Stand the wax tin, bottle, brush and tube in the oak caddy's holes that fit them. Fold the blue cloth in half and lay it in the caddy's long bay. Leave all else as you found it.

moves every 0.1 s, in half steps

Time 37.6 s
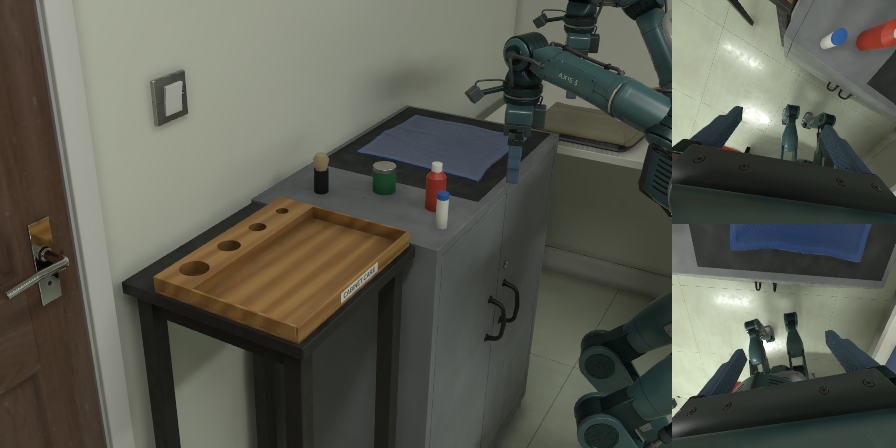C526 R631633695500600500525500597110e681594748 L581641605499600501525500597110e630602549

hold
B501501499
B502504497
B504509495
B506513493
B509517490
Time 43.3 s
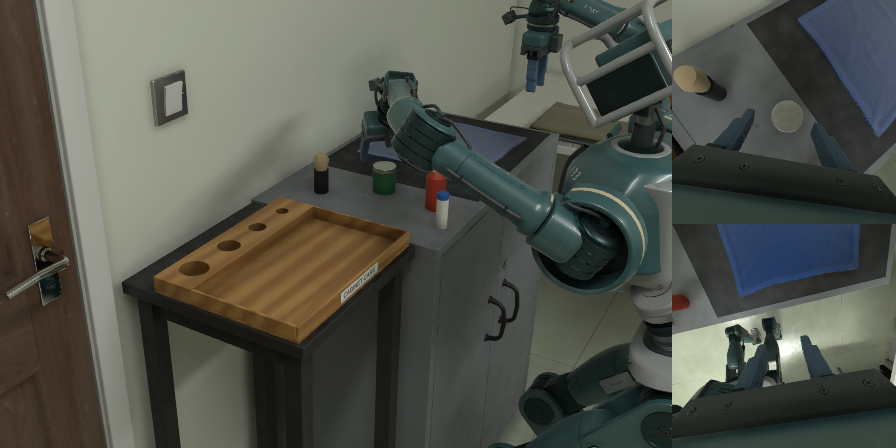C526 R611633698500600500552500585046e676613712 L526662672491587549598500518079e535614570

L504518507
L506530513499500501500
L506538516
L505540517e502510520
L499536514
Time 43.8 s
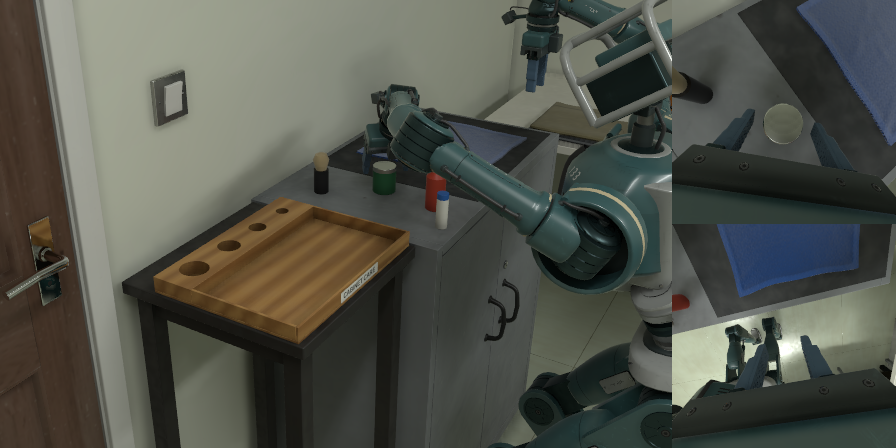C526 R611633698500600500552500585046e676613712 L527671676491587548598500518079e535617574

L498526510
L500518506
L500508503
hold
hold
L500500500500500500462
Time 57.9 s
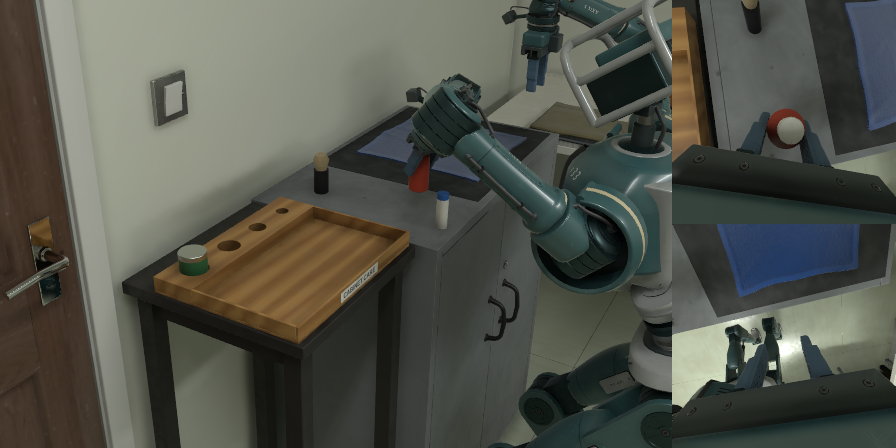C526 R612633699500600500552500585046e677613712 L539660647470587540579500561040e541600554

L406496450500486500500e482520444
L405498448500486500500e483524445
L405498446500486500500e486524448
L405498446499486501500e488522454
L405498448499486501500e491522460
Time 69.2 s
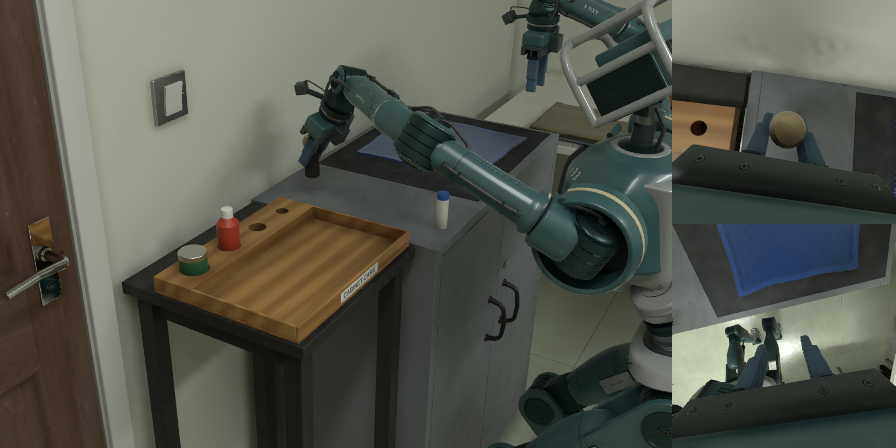C526 R612633699500600500552500585046e677613712 L484661664460587530560500580032e536619580

L452494411500490500500e478486428
L451498410499490501500e481490431
L451498410497490500500e484496434
L451498407499488499500e486498434
L451498407500488500500e489500434
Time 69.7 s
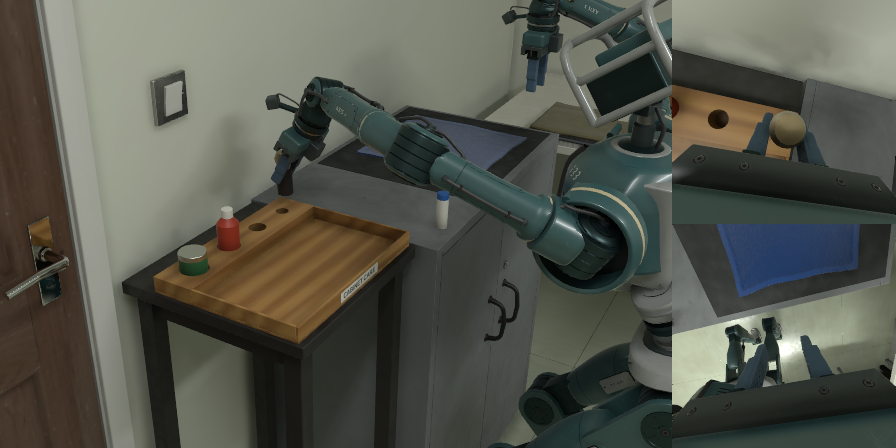C526 R612633699500600500552500585046e677613712 L471660638458587525551500586032e531617561

L451498410500490500500e493502439
L455500414500490500500
L459504421500490500500
L468508440499492501500
L479512459
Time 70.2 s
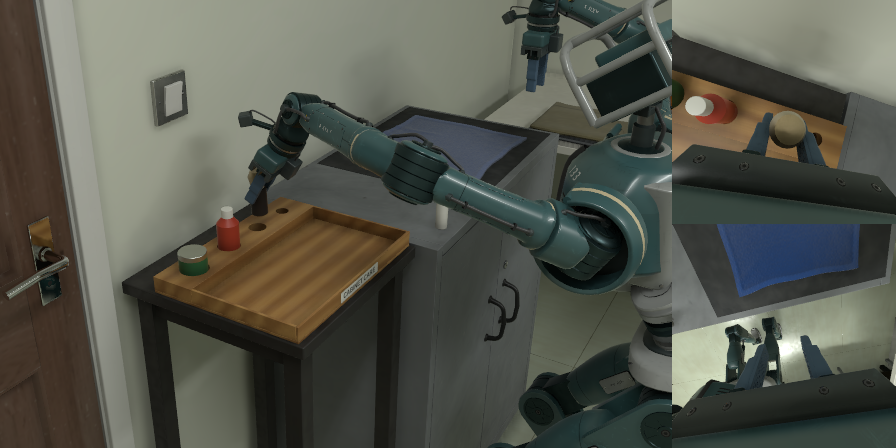C526 R611633698500600500552500585046e677613712 L460661618455587522544500590032e529619547

L490514480
L496512493
hold
L501502501
hold
hold
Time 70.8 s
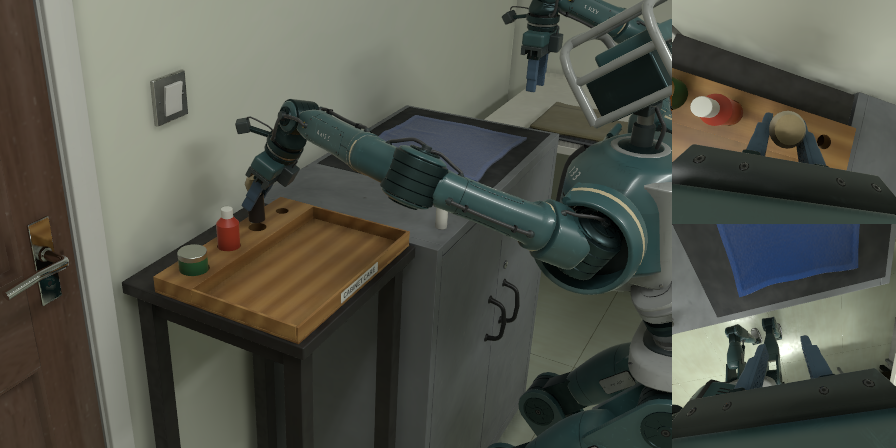C526 R611633699500600500552500585046e677613712 L459663616455587522544500590032e529620545

hold
L500502500
L500506500501498501500
L501510499
L501510499501500501500
L500510500
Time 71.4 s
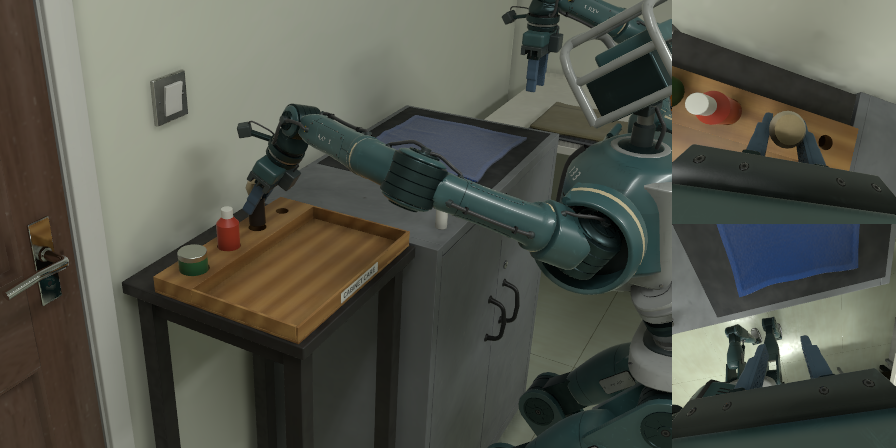C526 R612633699500600500552500585046e677613712 L459665616454586522543500590032e529620544

L500510500501500501500e502496496
L500510500
L501508501
L501512499
L500512500
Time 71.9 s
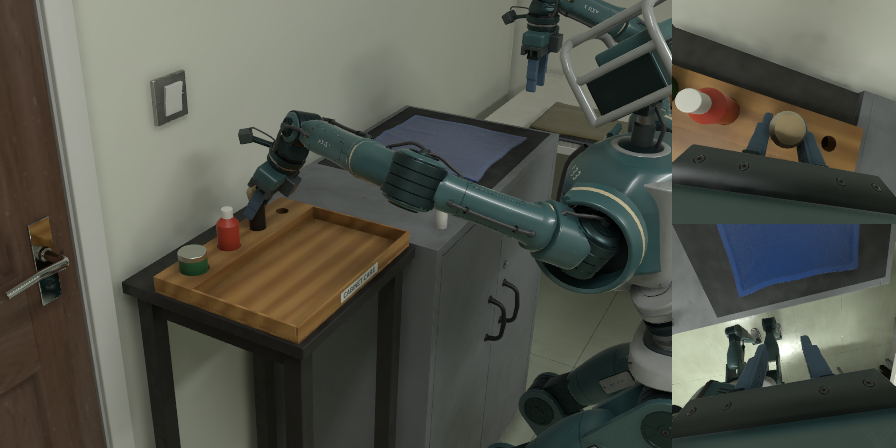C526 R612633699500600500552500585046e677613712 L459668616453586522543500590032e529620543

L500510500
L500510500
L500510500
L500510500
L500510500
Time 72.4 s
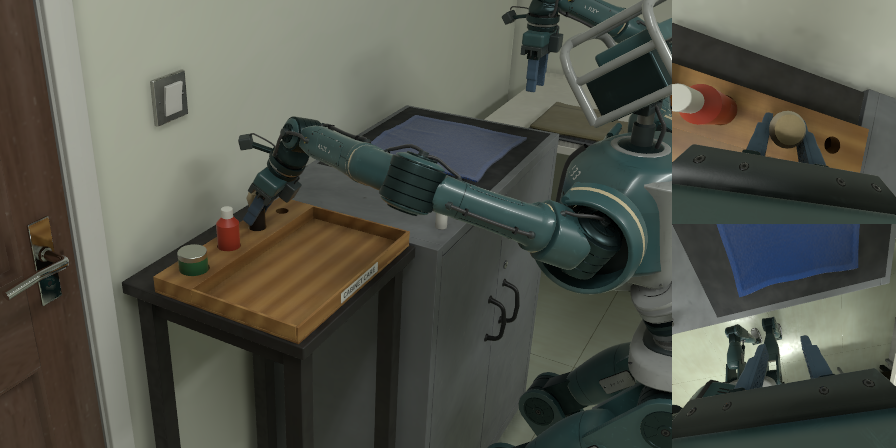C526 R612633699500600500552500585046e677613712 L459671616453586522543500590032e528621543

L500510500
L500512500
L500512500
L500508500
hold
hold
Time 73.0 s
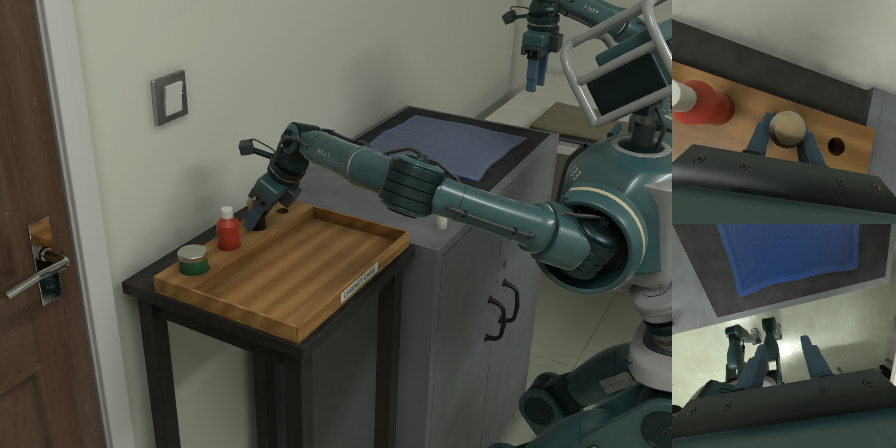C526 R612633699500600500552500585046e677613712 L459673616453586522543500590032e528623543

L500502500500500500522
hold
hold
hold
hold
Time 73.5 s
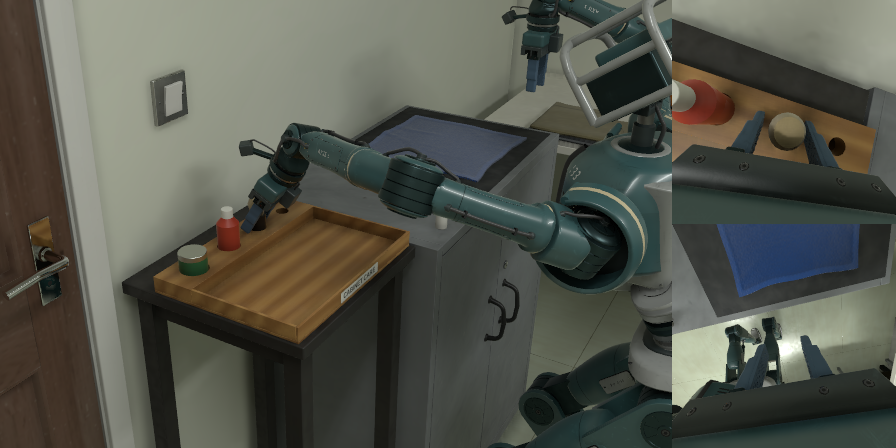C526 R612633699500600500552500585046e677613712 L459674616453586522543500590054e528623543

hold
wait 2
L506492497
L513484494
L526470490
L540462488500502500500
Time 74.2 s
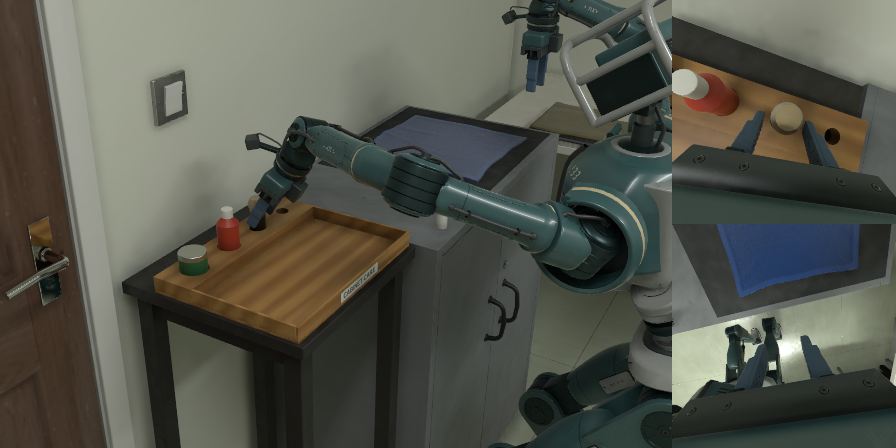C526 R611633699500600500552500585046e677613712 L463669615453585523543500590054e529621540

L556460490500504500500e520472466
L570468497500508500500e522470467
L585478507499510499500
L596488513499512499500
L598492516499514499500
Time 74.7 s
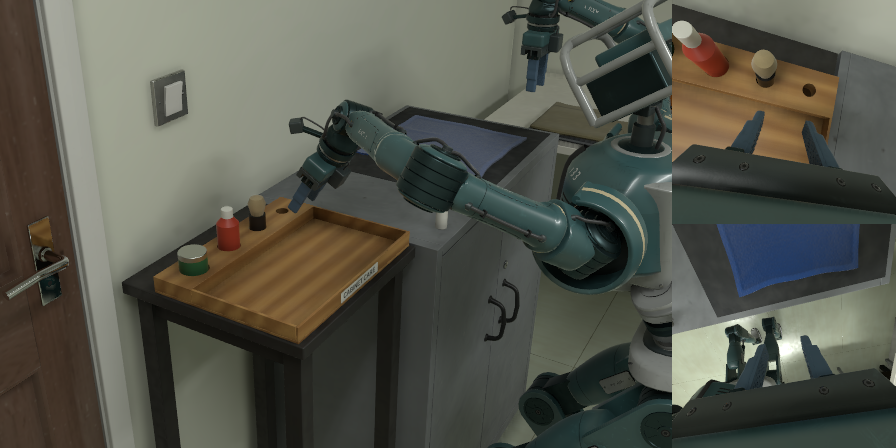C526 R612633699500600500552500585046e677613712 L486663616455586526551500586054e534614531

L598492516501514499500
L600494518500514497500e515482487
L600494518499514499497e516478497
R500500500 L601494519499514499500e514478501
L600494518499516499500e513480502
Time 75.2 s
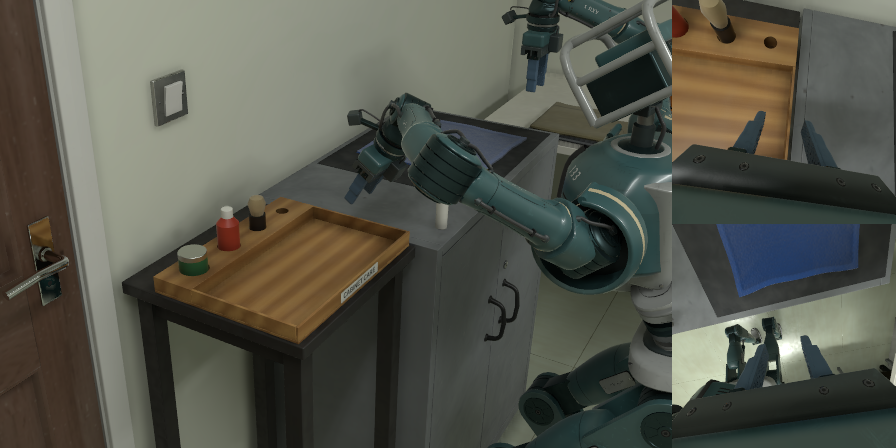C526 R612633699500600500552500585046e676613712 L513661620460586531562500578051e538609528

L598494516499516499500e512478508
L600494518500514497500e514476512
L600494518501514499500
L600494518500514500500
L595494516499514499500
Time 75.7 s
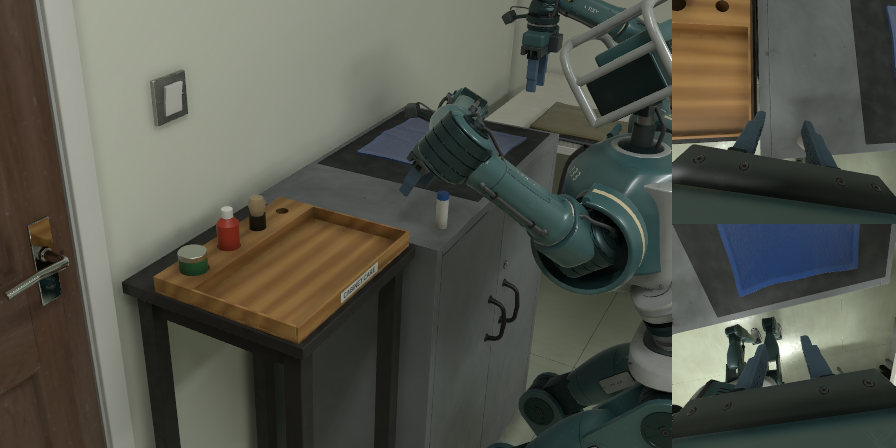C526 R611633698500600500552500585046e676613712 L538660625464586536571501570051e542602532

L590498516499514499500
L573506512500512497500e516476526
L555510510500508497500
L531512504
L513512502500502500500
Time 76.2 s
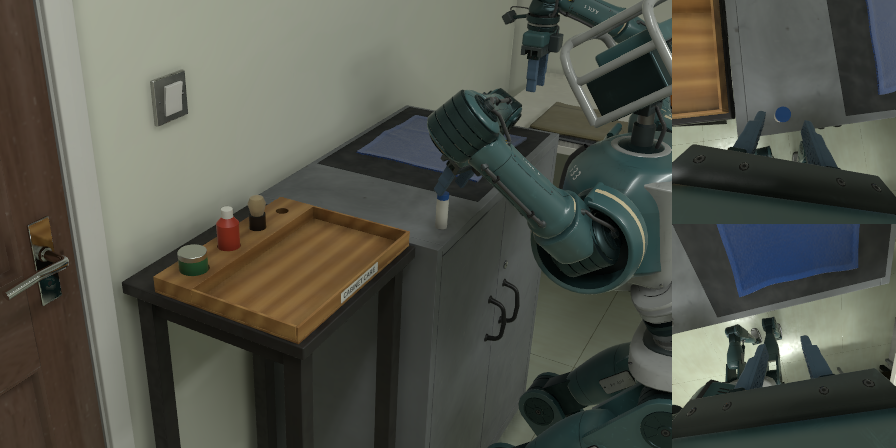C526 R612633699500600500552500585046e677613712 L556661627468587538577500564051e545597539

L503508500
hold
hold
L497508503
L495520507
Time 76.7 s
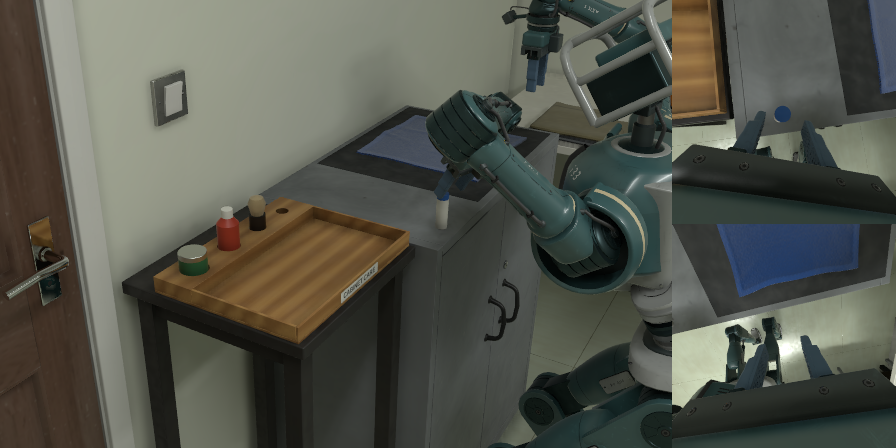C526 R612633698500600500552500585046e677613712 L556663628468587538578500563051e545597539

L491532511
L488540514
L489540512
L491536511501500499500
L494526508
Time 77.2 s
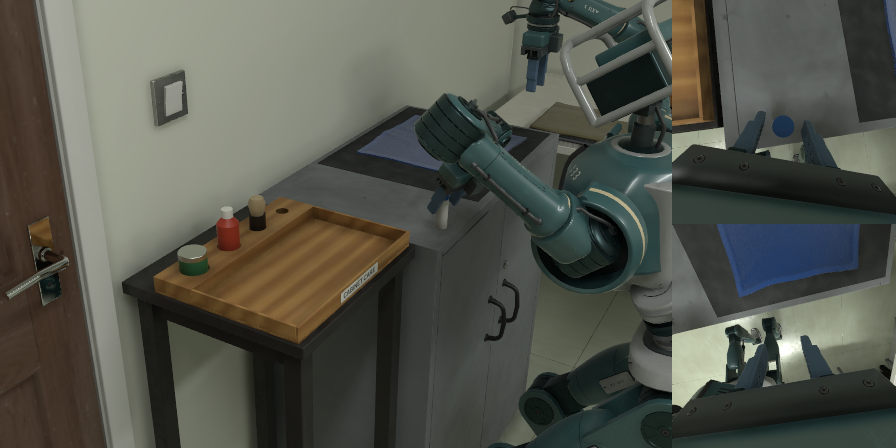C526 R611633698500600500552500585046e677613712 L553673631469587539577500563051e541600545

L496518504
hold
L500502500
L500500500500500500463
hold
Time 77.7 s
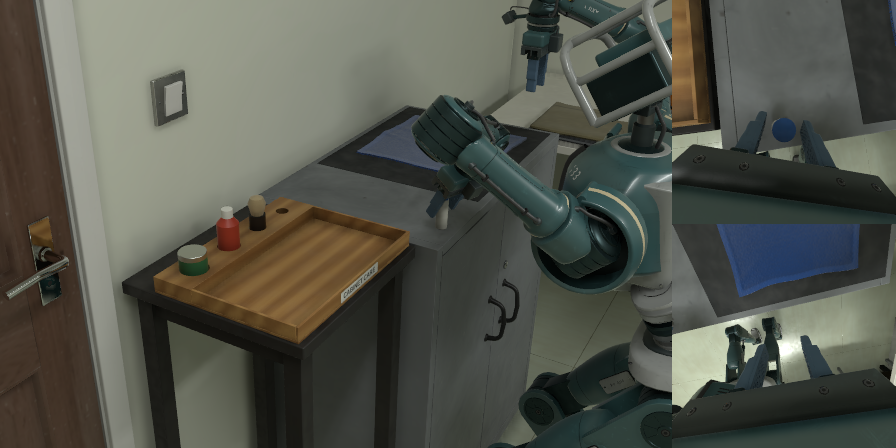C526 R611633698500600500552500585046e677613712 L553675631469587539578500563043e540601546

hold
hold
hold
hold
hold
hold
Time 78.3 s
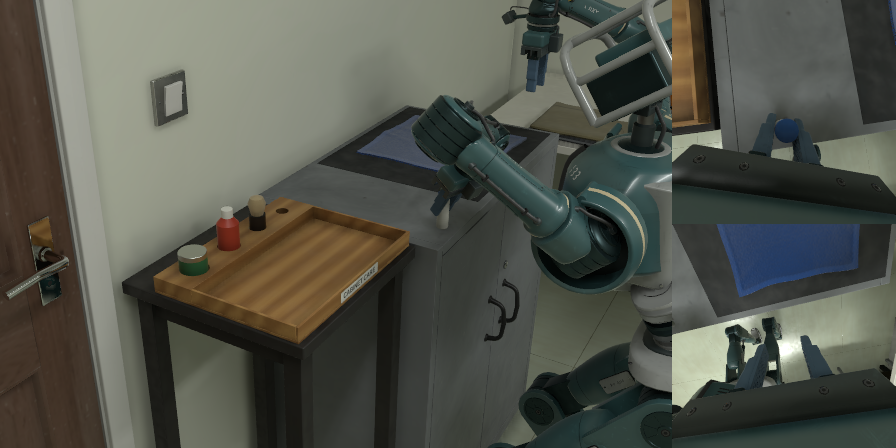C526 R611633698500600500552500585046e677613712 L553675631469587539578500563023e540601546

L500490500e507492496
L500476500e510490491
L496460501e511490485
L487448501
L467450503500496500500
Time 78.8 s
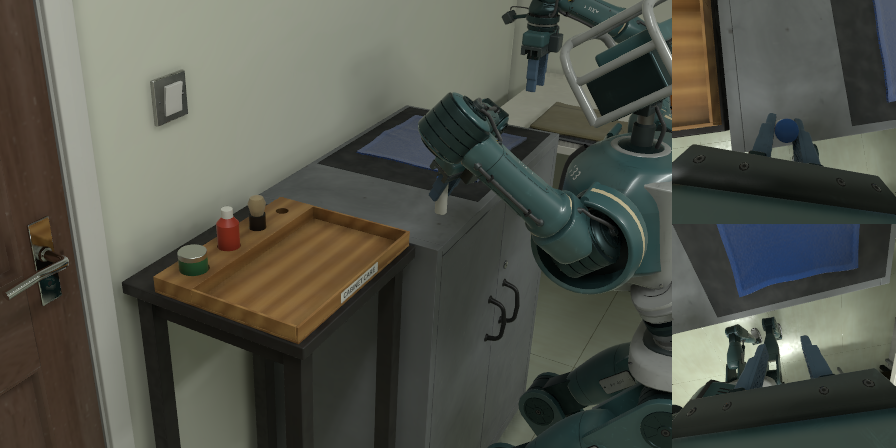C526 R612633698500600500552500585046e677613712 L551665632469587539577499563023e542599543

L446460503499494501500
L422476503499492501500
L404490504500490500500
L394496504500488500500e485522492
L392498503500488500500e486518499
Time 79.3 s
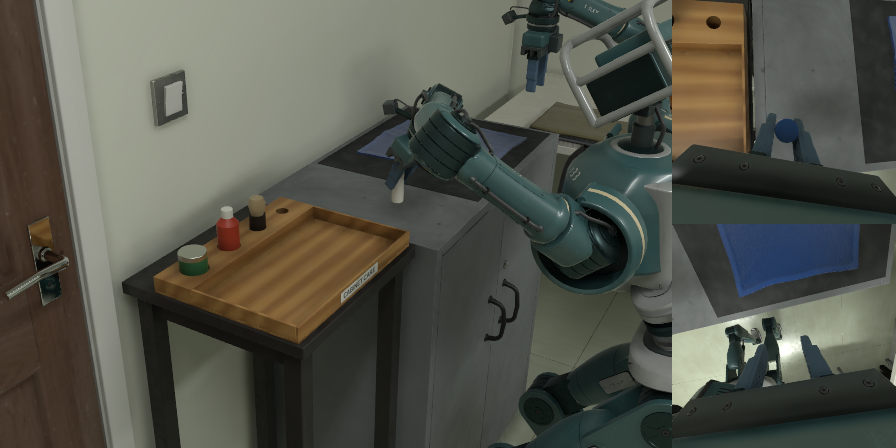C526 R611633698500600500552500585046e677613712 L526660633466587535571500570023e539604539

L394498504501488501500e486518505
L394500504500488503500
L394498504499488501500
L394496504500488500500
L394498504501488501500e486518526
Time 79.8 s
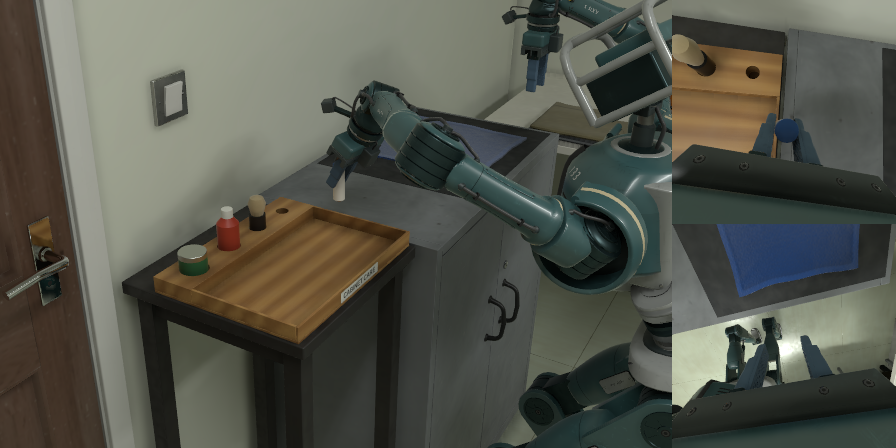C526 R611633698500600500552500585046e677613712 L497660634462587531563500578023e534610543

L395498503500490503500e487516533
L399500505500490503500e487520539
L408504505501490501500e488522540
L430510503500492500500
L455512503499494501500
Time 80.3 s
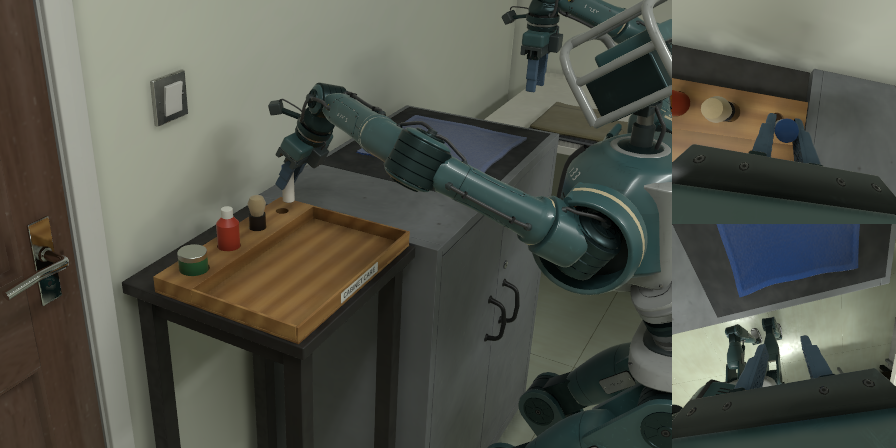C526 R611633698500600500552500585046e676613712 L473661634459587527556500583023e531616552

L476512503
L491510502501500501500
L499506501
hold
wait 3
L501502499
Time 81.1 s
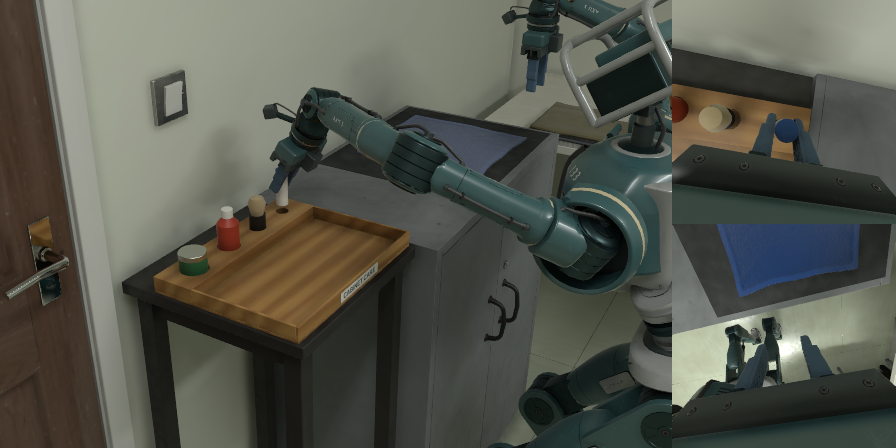C526 R611633698500600500552500585046e676613712 L471663635459587528556500583023e530617554

L500506497
L500510497
L499512499
L499510499
L500510500
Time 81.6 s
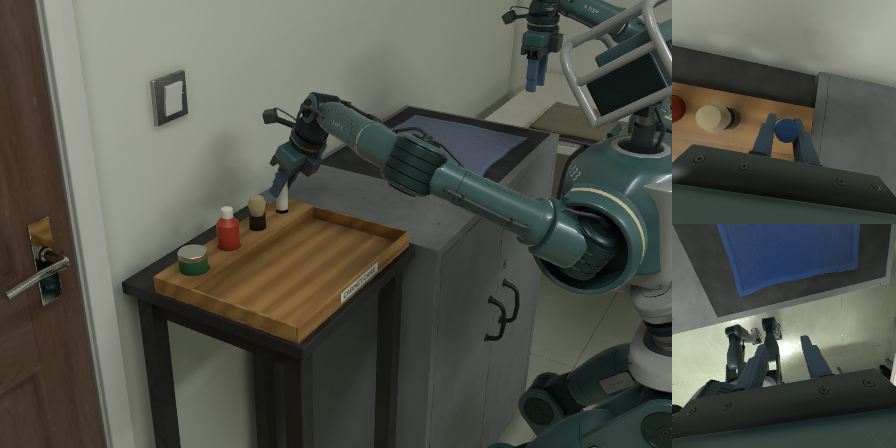C526 R611633698500600500552500585046e676613712 L471665634459587527556500583023e530618553

L500510500
L500510500
L500510500
L500510500
L500510500
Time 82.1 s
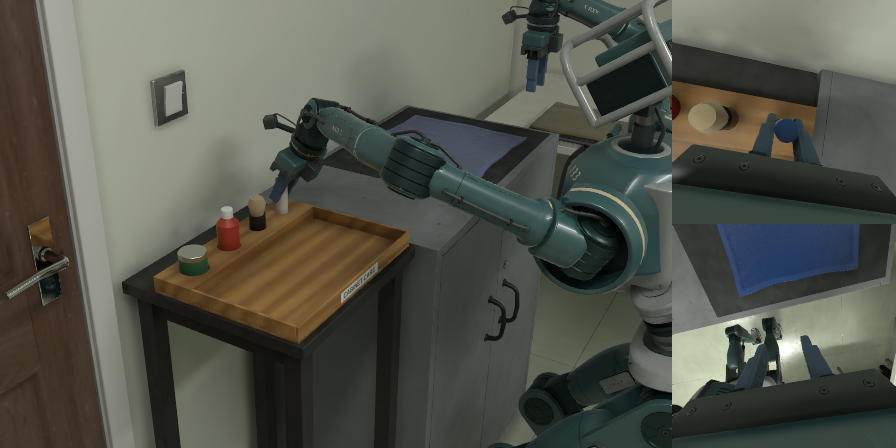C526 R611633698500600500552500585046e676613712 L471668634458587528556500583023e529619553

L501510499
L501512499
L500512500
L500510500
L500508500
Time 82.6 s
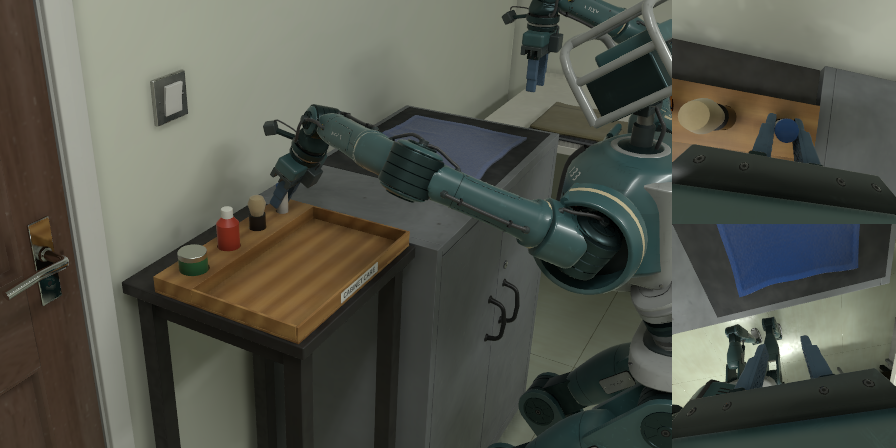C526 R611633698500600500552500585046e676613712 L471671634459587527556500583023e529621553

L500510500
L500510500
L500508500
hold
hold
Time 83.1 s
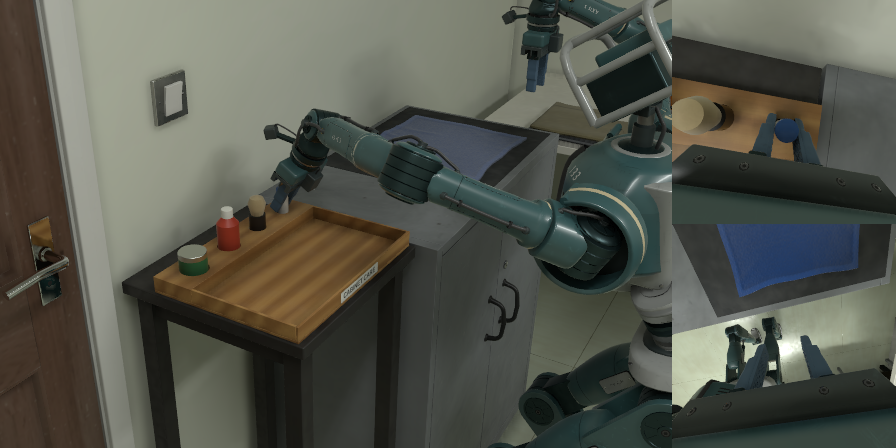C526 R612633698500600500552500585046e676613712 L471673634458587528556500583023e528621553

L500502500500500500522
hold
hold
hold
hold
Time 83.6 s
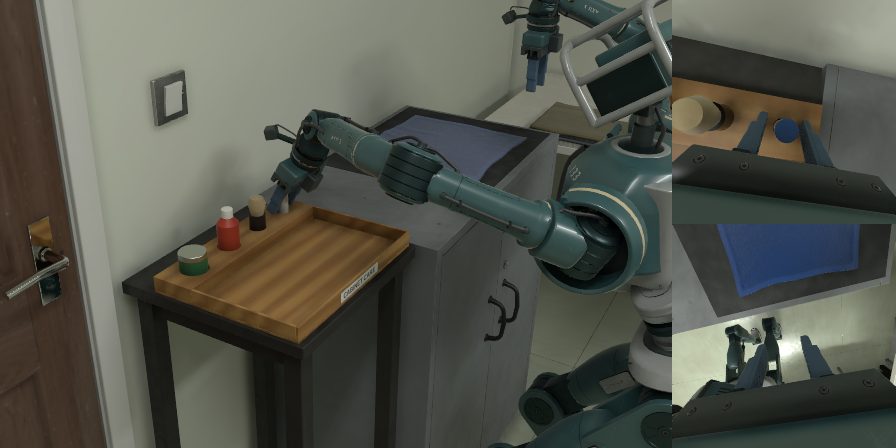C526 R611633698500600500552500585046e676613712 L471673634458587528556500583045e528621552

hold
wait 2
R494504503500504500500 L504492496
R487508504500510500500 L512482492
R476512506500520500500 L523470487500498500500e511474482
R466518510500528500500 L532462485500496497500
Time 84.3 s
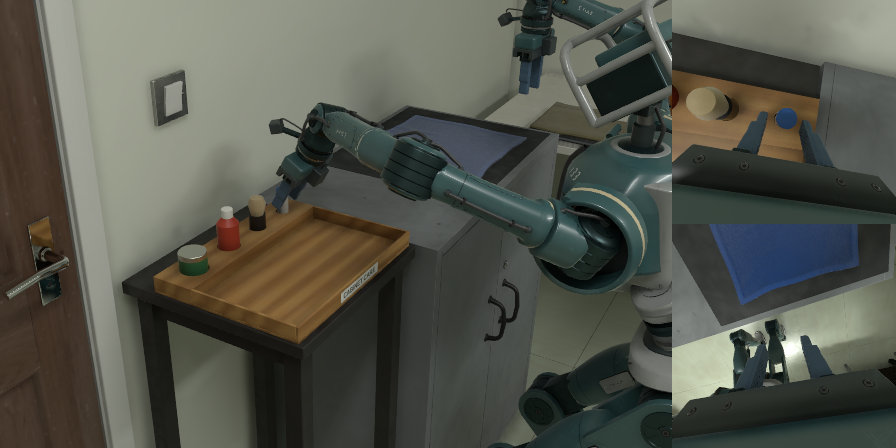C526 R608635699500600500562500579046e675612712 L475668632458587527555500584045e529618550

R458522513500532500500 L534464490500490494500
R454526515500536500500 L535472500502482493500
R452526516500538500500e472486496 L533486513500474492500
R452526516501538501500e471484494 L532496520501468489500
R454526515501538501500e469488496 L529500523502466487500
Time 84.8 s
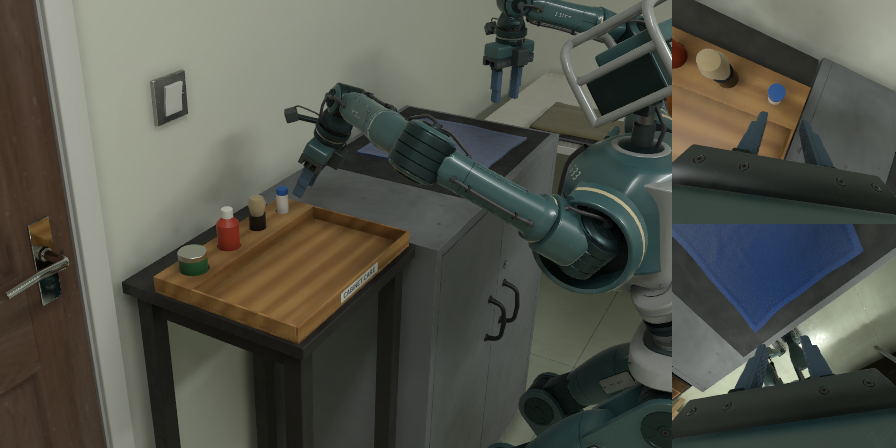C526 R595642704500600500585500553046e667609711 L484664634461590519535495594045e532613553

R453526513500536500500e466492495 L527502524502466487500
R453526513500536500500e463492495 L528502526502466487500
R452526516501538501500 L531502526502468487500
R454526515501538501500 L531502526503468489500
R453526513501538501500 L528502526503466489500
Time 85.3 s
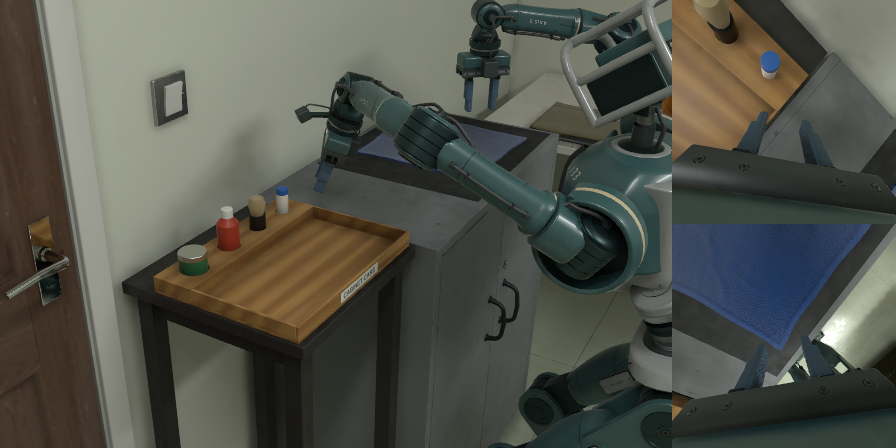C526 R583648707500600500597500523046e656607710 L491664641466593511506491599045e535611564

R451526514500536500500 L528502526502466487500
R452526516500536500500 L531502526502466487500e515498543
R454526515501538501500 L531502526502466487500e516498542
R453526513501538501500 L530500527502466487500
R453526513501536501500e455514500 L530500527502466487500
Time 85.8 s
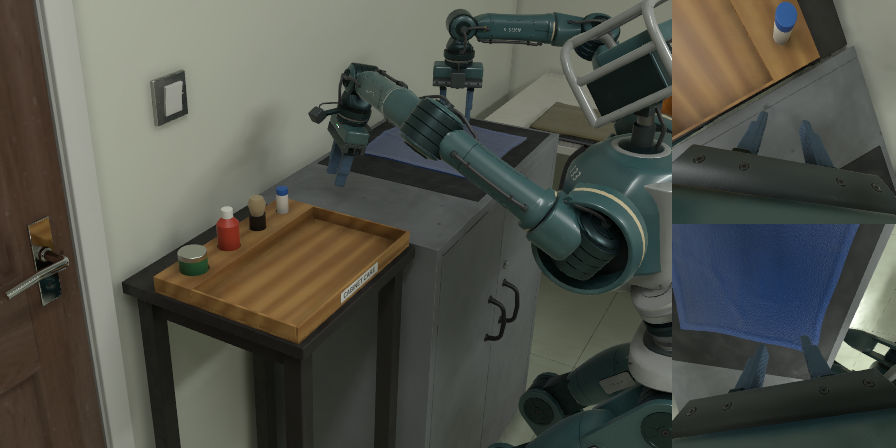C526 R568656711501600500599499483046e644607708 L500664648477597503469490594045e538612575

R453528513500536500500 L530502527503468489500
R454526515499538501500 L531502526503468489500
R454526515501538501500 L531502526502466487500
R457524512501534501500 L530500527502466487500
R463520509501528501500 L531502529502466487500
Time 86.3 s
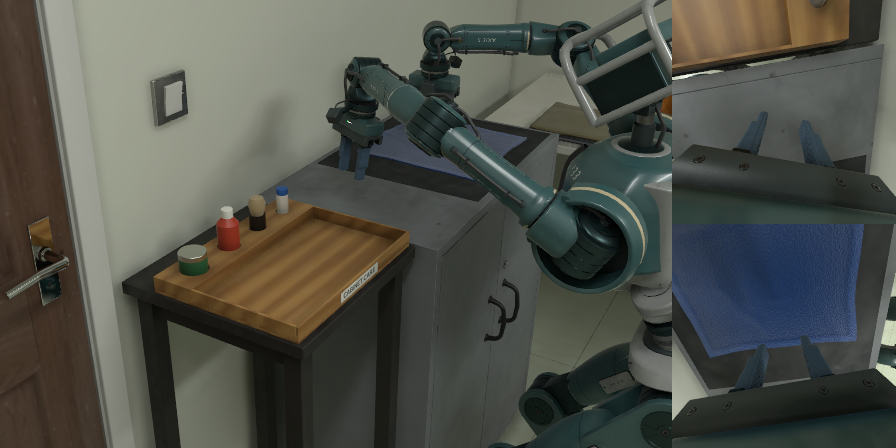C526 R556663715500600500587500451046e631611706 L509665656488599499439493579045e542614585

R474514507500520500500e473518497 L531500529502466487500
R484508506500514500500e483518502 L531500526503468489500
R491504502 L528502526502470490500
R497500500 L524500521502474490500
L518500516502480493500
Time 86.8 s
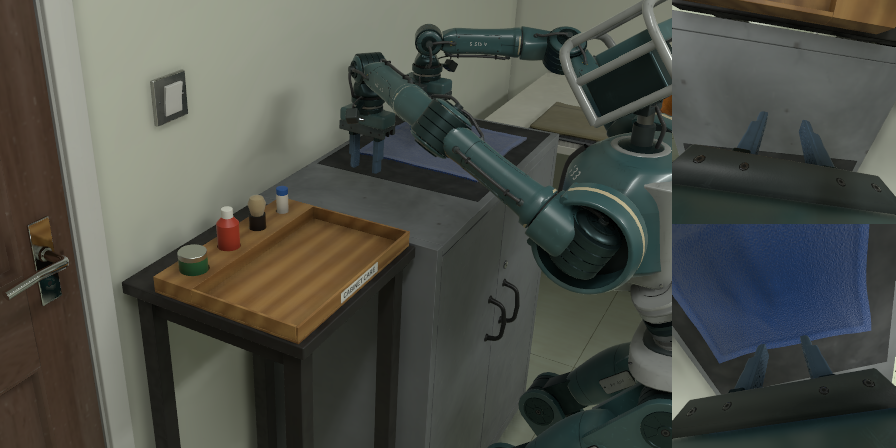C526 R553665716501600500583500444046e627614706 L516665662499600500419499559045e545618593

L511500509502488496500
L505500506
L501500501
L500500500500500500500
hold
hold
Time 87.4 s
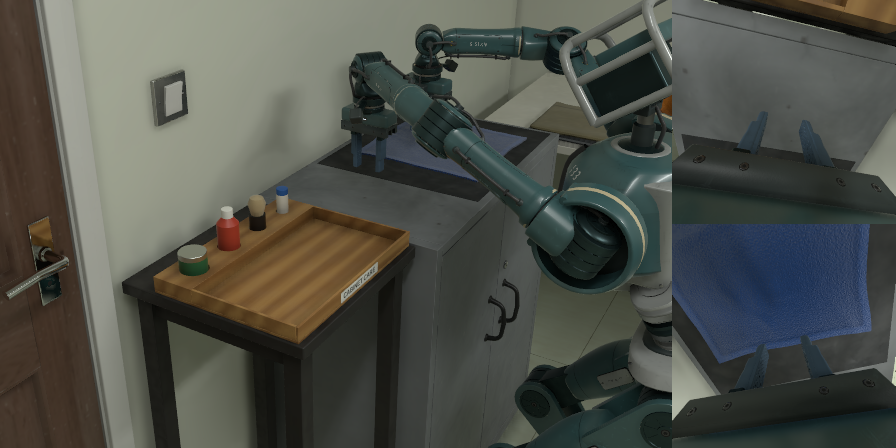C526 R553665716500600500583500444046e627614706 L518665663500600500417500556045e546619594

B500497500
B500493500
B500488500
B500484500
B501480501
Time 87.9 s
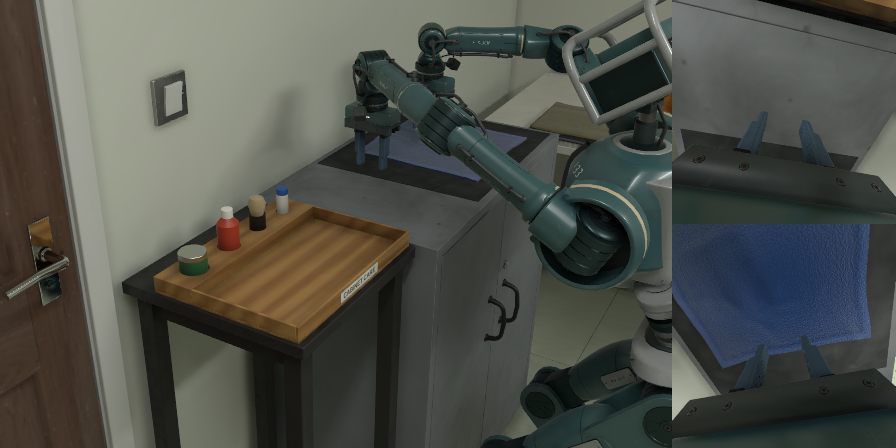C526 R555665720501600500583500444046e629614710 L520665667500600500417500556045e548619598

B501476501
B500472500
B500469500
B501467501
B501465501
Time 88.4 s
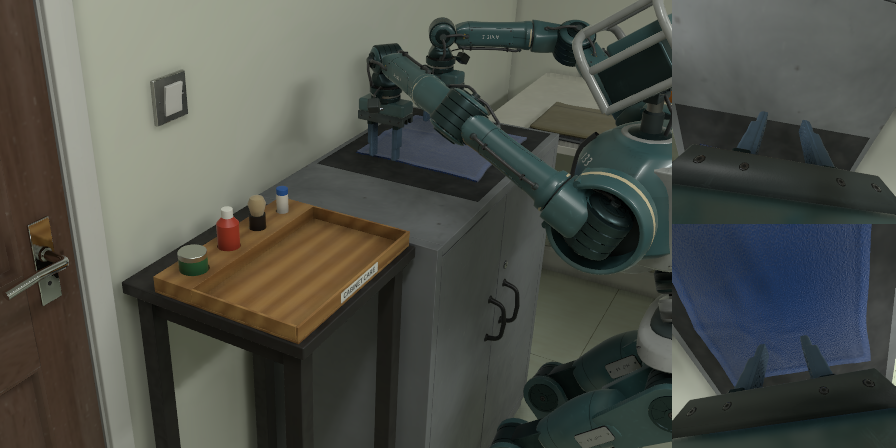C526 R563665733500600500583500444046e637614723 L528665681500600500417500556045e556619612

B501464501
B501464500
B501464500
B500464501
B500465501
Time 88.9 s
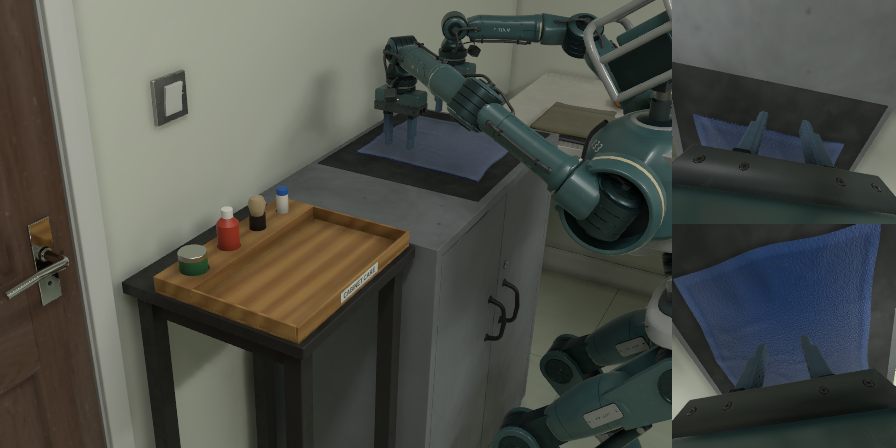C526 R573665750501600500583500444046e647614741 L538665698500600500417500556045e566619629

B501467500
B501470500
B501473501
B500476501
B500480500
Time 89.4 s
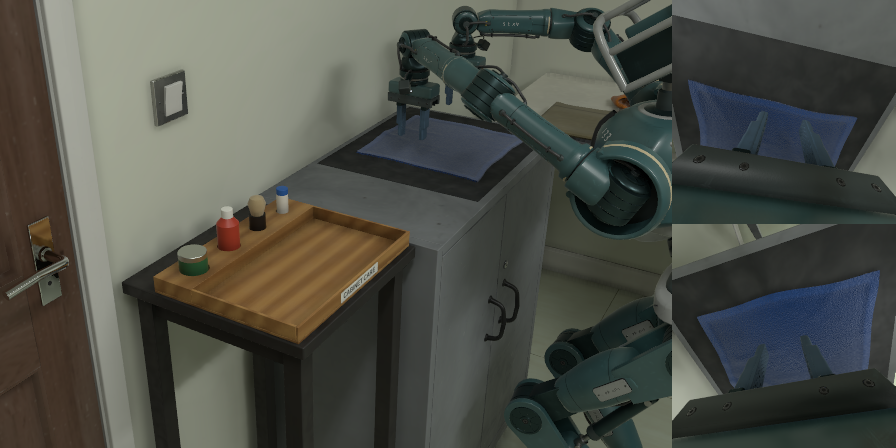C526 R580665763500600500583500445046e655614755 L545665710500600500417500555045e574619643

B500484500
B501489500
B500493500
hold
hold
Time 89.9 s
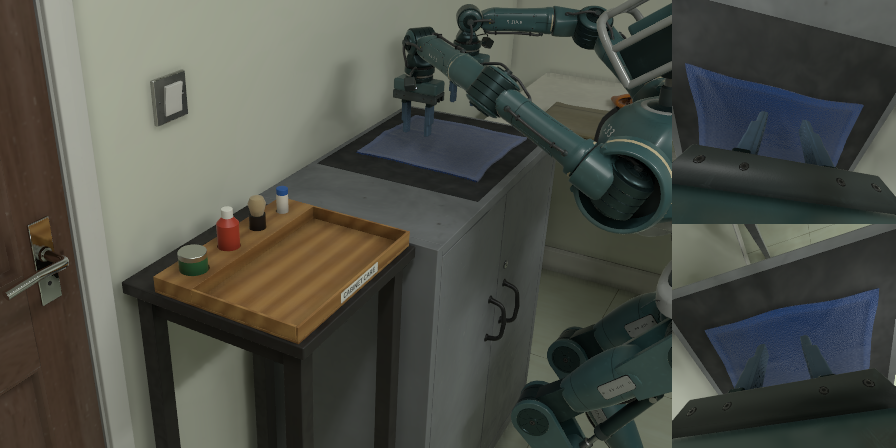C526 R584665769500600500583500445046e658614759 L549665716500600500417500555045e577619647

hold
hold
hold
hold
R501506499 L501506499
R502512496 L501512499
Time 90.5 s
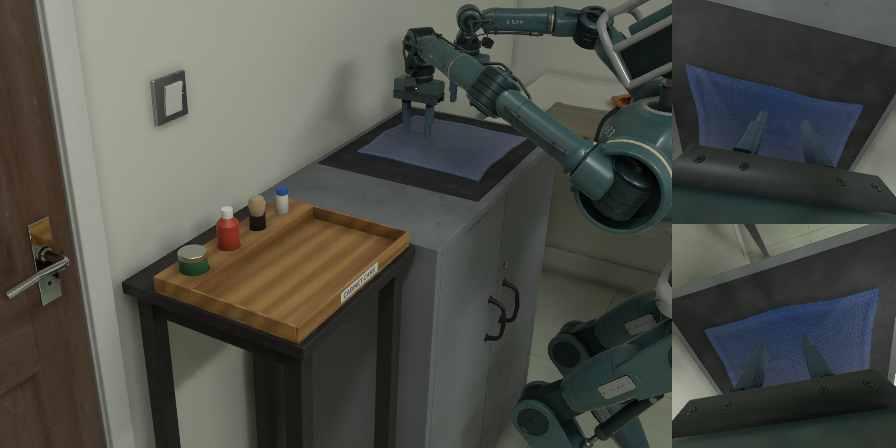C526 R584665769500600500583500445046e658614759 L549665716500600500417500555045e577619647

R502520496 L504520499
R503528495 L506528498
R505532493 L507532496
R505532493 L507532496
R503530495 L506532498
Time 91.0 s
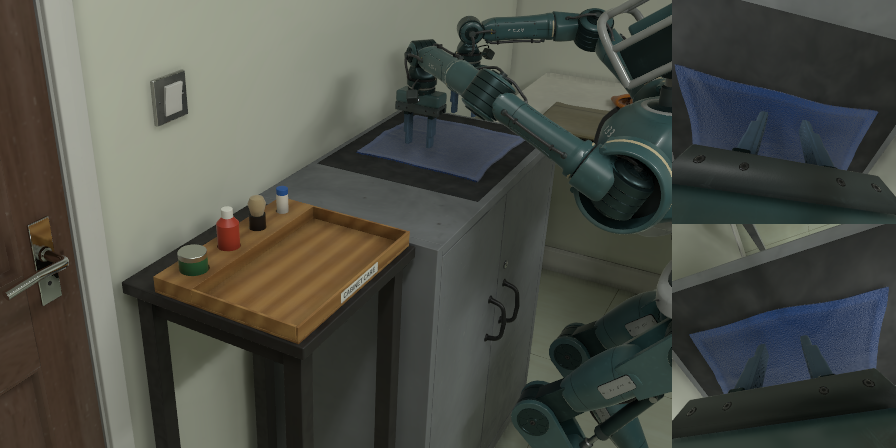C526 R585672767501600500583500445046e659616761 L550672715500600500417500555045e574620644

R502532496499500501500 L503532497
R503532497 L501532499
R501530499 L500530500
R500522500 L500522500
R500514500 L500514500
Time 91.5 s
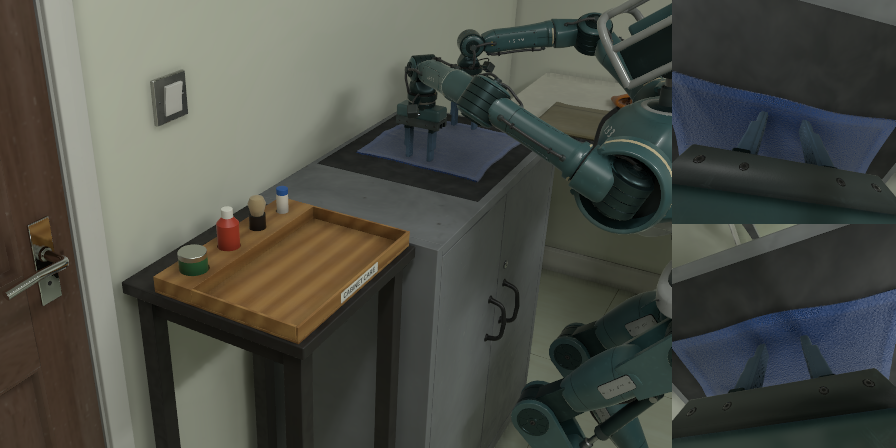C526 R585681766500600500583500444046e660619763 L551681715500600500417500555045e572622643

R500506500 L500508500
R500502500
L500500500
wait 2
R500502500 L500502500
R500506500 L500504500
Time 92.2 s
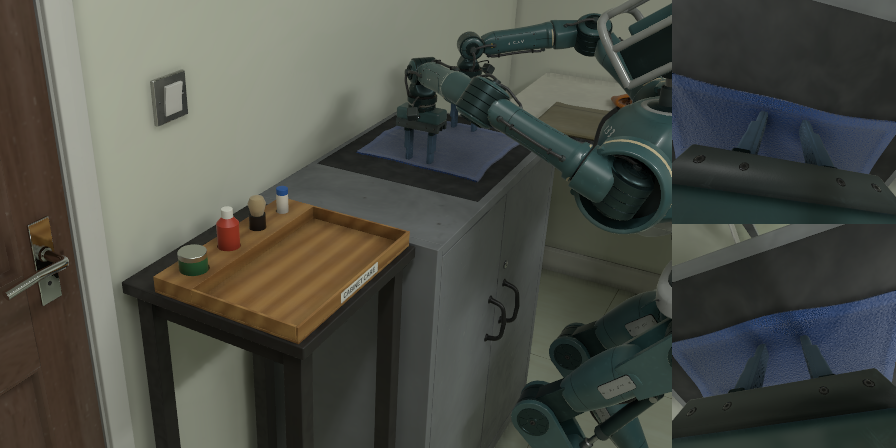C526 R585682766500600500583500444046e660619763 L551682715500600500417500555045e572623643

R500508500 L500506500
R500506500 L500508500
R500506500
R500508500
R500508500
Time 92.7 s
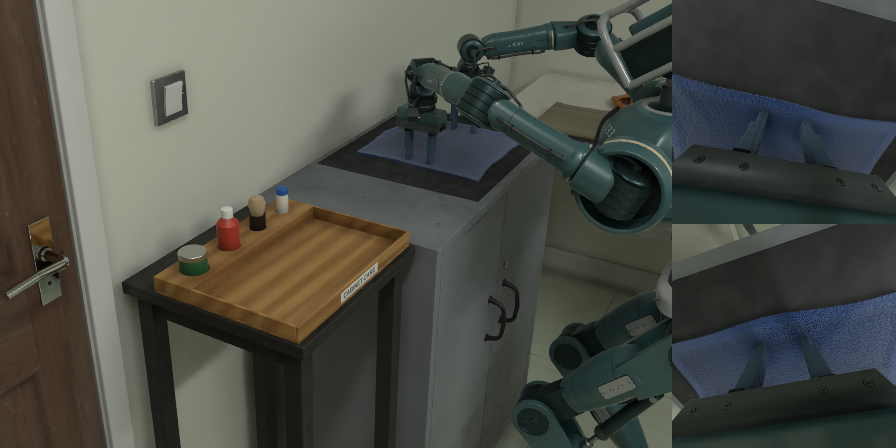C526 R585683766500600500583500444046e660620764 L551682715500600500417500555045e572623643

R500508500500500500490 L500508500500502500490
R500508500500500500490 L500508500500502500490
R499508501500500500490 L500508500500500500490
R498508504500500500490 L499508501499500499490
R498508504500500500490 L499506501499500499490
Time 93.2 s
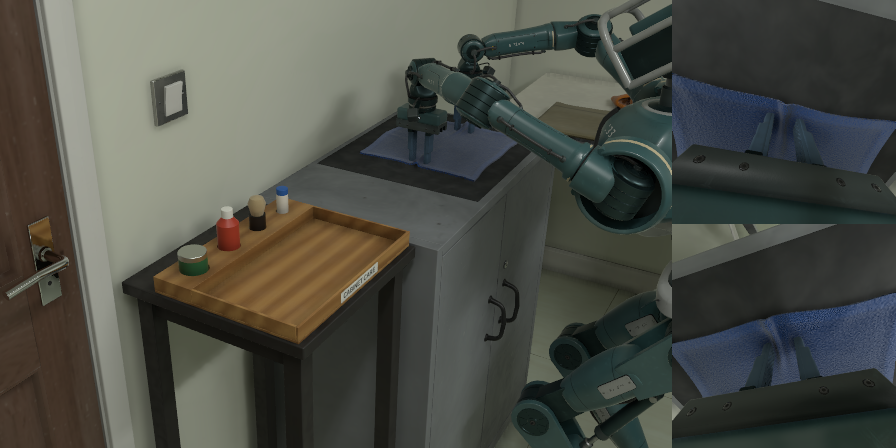C526 R585683766499600500583500445027e660620764 L551682715500600500417500556028e572623643

R499508501501500499490 L499508501500500500490
R499508501501500499490 L500508500500500500490
R499508501500500500490 L500508500500500500490
R500506503500500500491 L499508501499500499490
R500508503500500500494 L499508501499500499494
